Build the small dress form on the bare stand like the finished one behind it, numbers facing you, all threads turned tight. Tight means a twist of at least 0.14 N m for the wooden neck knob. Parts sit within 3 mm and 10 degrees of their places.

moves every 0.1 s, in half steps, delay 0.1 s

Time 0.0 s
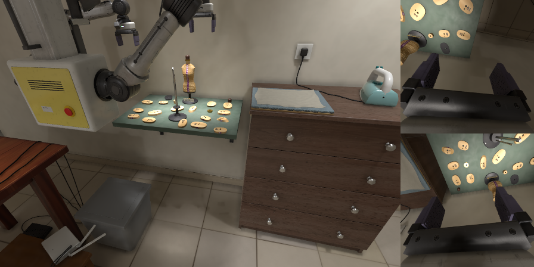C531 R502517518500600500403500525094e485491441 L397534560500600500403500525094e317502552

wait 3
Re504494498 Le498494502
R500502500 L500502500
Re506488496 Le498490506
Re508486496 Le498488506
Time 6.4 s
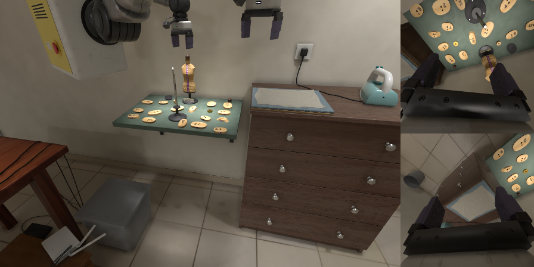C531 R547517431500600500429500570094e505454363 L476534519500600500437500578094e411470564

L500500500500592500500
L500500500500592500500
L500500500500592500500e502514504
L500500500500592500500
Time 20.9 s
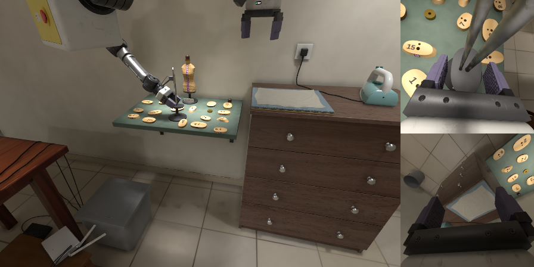C531 R547517431500600500429500570094e511441364 L463608517577559477472500404067e374534569

Re504490502 Le496494492
hold
hold
hold
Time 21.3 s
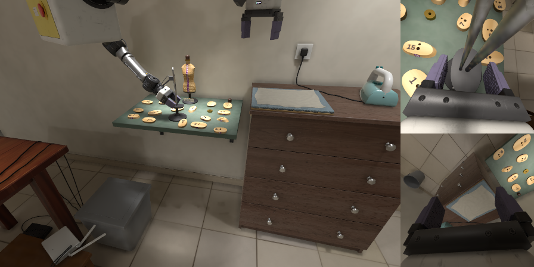C531 R547517431500600500429500570094e512438364 L463608517577559477472500404067e373533567

L500498500
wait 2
L486484504
L470468510
L458460520500504498500
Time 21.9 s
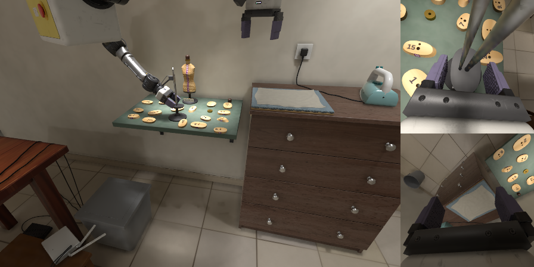C531 R547517431500600500429500570094e512438364 L462606517577559477472500404067e372532568

L454462526498510496500
L460478528498514496500
L470496528498516496500
L480504522498514496500
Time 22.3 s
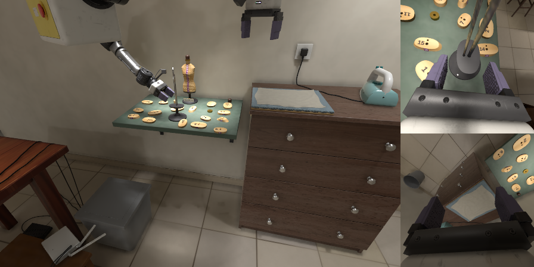C531 R547517431500600500429500570094e512438364 L453599523577557472466500406067e362526574

L486504514498510498500
L494502508
hold
hold
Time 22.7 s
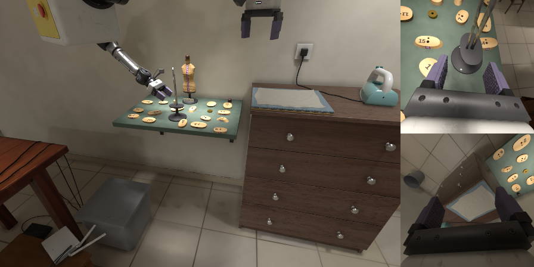C531 R547517431500600500429500570094e512438364 L449600526576556465459500409067e357526574

hold
B500500501
B500500508
B500500520
B499500535
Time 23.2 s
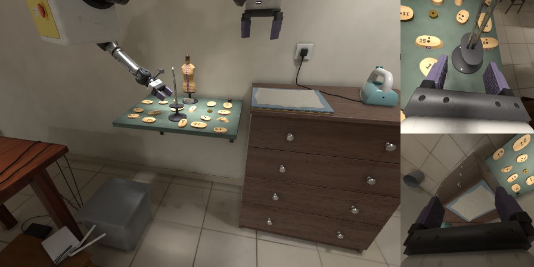C531 R547517432500600500428500570094e513438365 L449600527576556466460500409067e356526574

B499500548
B500500559
B501500567
L500500500 B500500571
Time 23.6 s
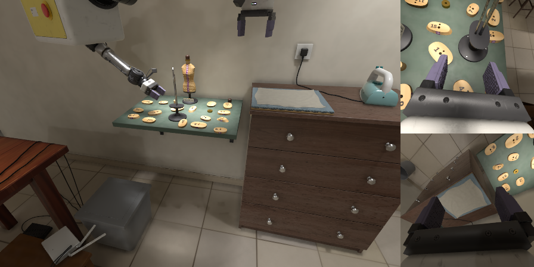C531 R547517453500600500419500559094e523438383 L437600534580556477472500404067e338526567

B500500572
B500500570
B500500566
B500500558
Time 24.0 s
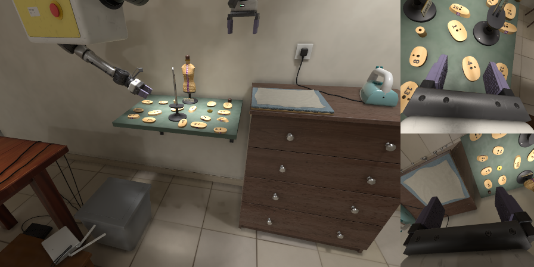C531 R542517487500600500409500541094e533438412 L417600541583556495494500400067e313526553

B500500547
B500500534
B500500520
hold
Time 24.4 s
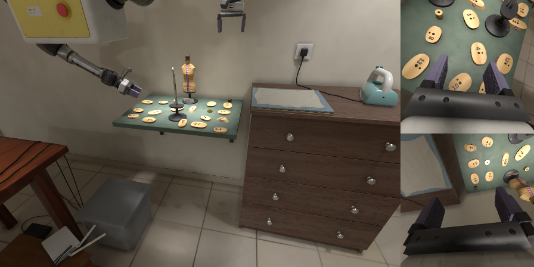C531 R534517509500600500404500527094e537438434 L402600544583556507509500400067e298526540

hold
hold
hold
hold
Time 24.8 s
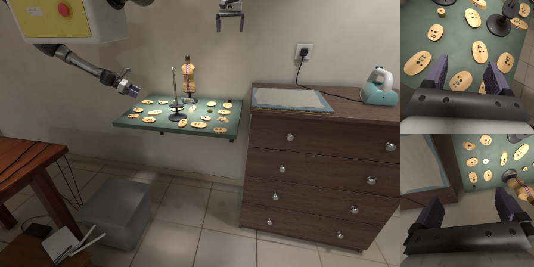C531 R533517510500600500403500526094e537438435 L402600544583556508510500400067e297526539

hold
R502502498500502500500
R506506494500506502500
R508510488500512502500e506516484
R510514482502516502500e508524476
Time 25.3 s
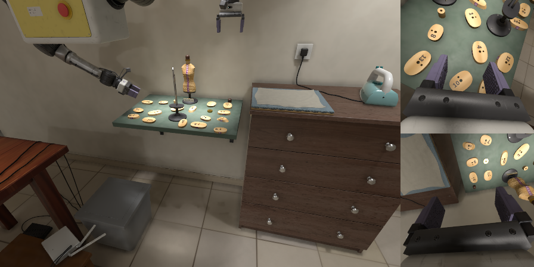C531 R534518510499600500404499527094e537439435 L401600544583556508510500400067e297526539

R512522478502520504500e510532472
R512530478500524506500e514544470
R510538476500528508500e514552470
R506544476500530510500e514560468
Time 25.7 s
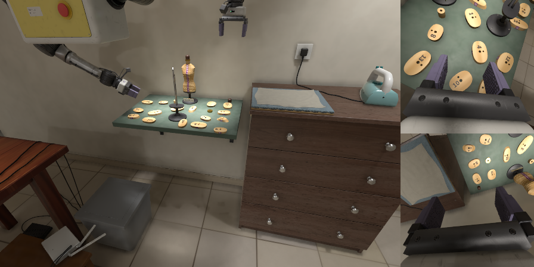C531 R536522505496600501409496541094e539446429 L401600544583556508510500400067e297526539

R498550480500532512500e512566472
R488558486498532514500e512574478
R478564492496530514500e512586486
R466568502496530514500e510590498
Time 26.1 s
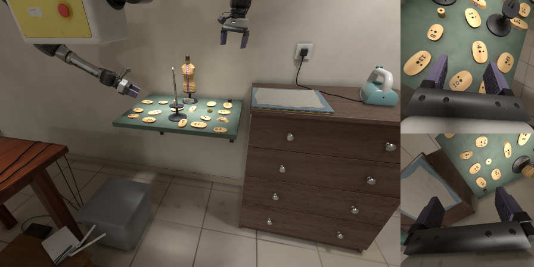C531 R536533501488599503422489562094e542460423 L401600544583556508510500400067e297526539

R452570514494528516500e508594508
R440568524494526516500e506596520
R430566534492522514500e500598536
R418560546492518512500e498590550
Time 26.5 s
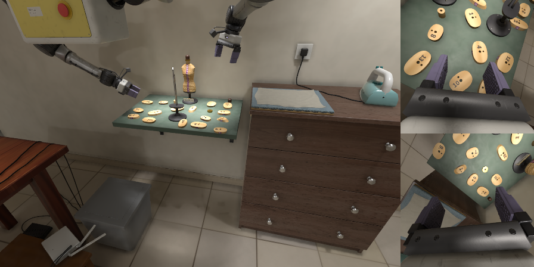C531 R526548503477597502439483577094e544481424 L401600544583556508510500400067e297526539

R410552552492514510500e494580562
R404540555492510506500e488574576
R400532559492508502500e484564586
R400524561492504500500e479552596
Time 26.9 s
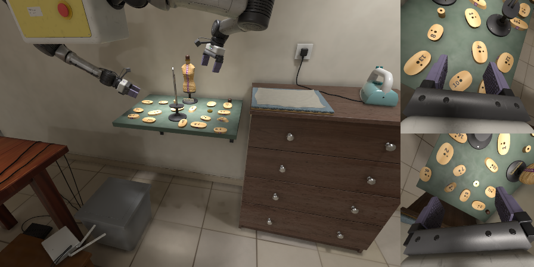C531 R507560515470595499449485585094e542499438 L401600544583556508510500400067e297526539

R402514559494502496500e477536600
R406504555496500492500e473524600
R412498552498500488500e471510600
R418494548498500486500e469498598
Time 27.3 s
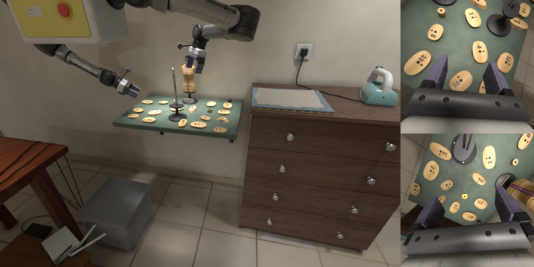C531 R485563528473596495451490586094e538508459 L401600544583556508510500400067e297526539

R426492542500498486500e467492592
R436490538502498484500e468486582
R446488532504500484500e468480574
R454486528506500484500e472476564
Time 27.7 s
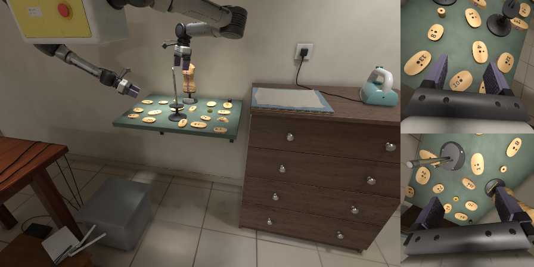C531 R469562538484599495449497586094e531507480 L401600544583556508510500400067e297526539

R462488524506498484500e474478556
R470488518504498486500e476476548
R478490514504500490500e480480536
R484494512504500492500e486488524
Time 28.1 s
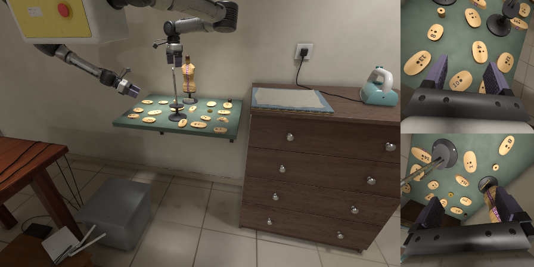C531 R460559543496600498448499586094e525502492 L401600544583556508510500400067e297526539

R490496506e490492516
hold
R500500502500500500500
R500500500
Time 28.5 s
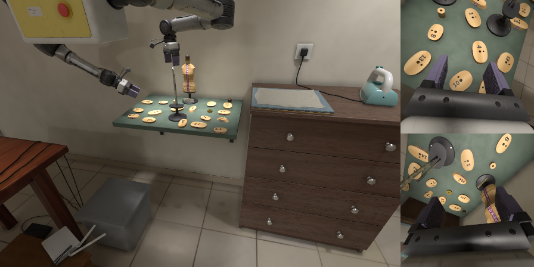C531 R458558545500600500448500586094e523500496 L401600544583556508510500400067e297526539

hold
R500500500
R500512500500500500477
R500532500
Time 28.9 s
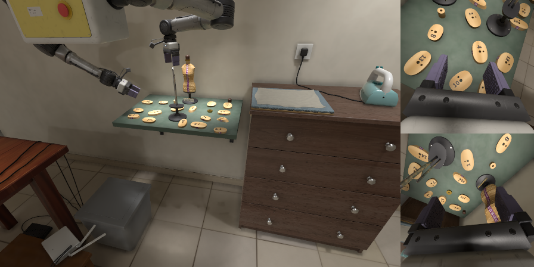C531 R458558545500600500448500586094e523500496 L401600544583556508510500400067e297526539

R500556500
R500576500
R500588500
R500592498e482540500
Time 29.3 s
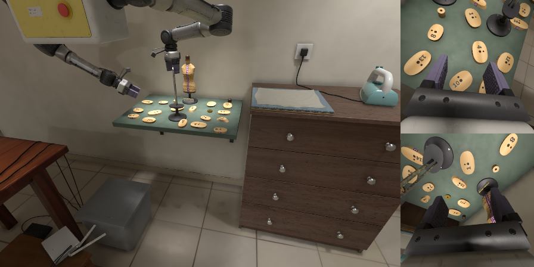C531 R458572545500600500448500586073e521506496 L401600544583556508510500400067e297526539

R500596498e480540500
R500596502e476544500
R500596500e474546498
R500590500e474544498
